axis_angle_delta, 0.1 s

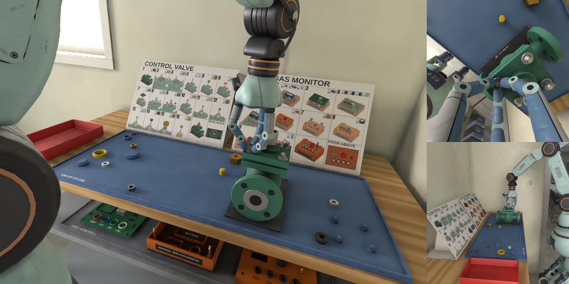R 374 -164 1025, -1 0 -100, 31 -95 -1, 13, tips 0 -15 146, 11 7 146, -12 7 146. Base. Camera -106 -242 1238, 86 30 -41, 36 -93 6

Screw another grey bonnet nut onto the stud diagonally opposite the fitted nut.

position: 0.1 0.0 0.1; rotation: 0.00 0.00 1.00 0.5; gripper: 1.7; thumb: 0.0 -0.3 0.0; index: 0.3 0.1 0.0; middle: -0.2 0.1 0.0
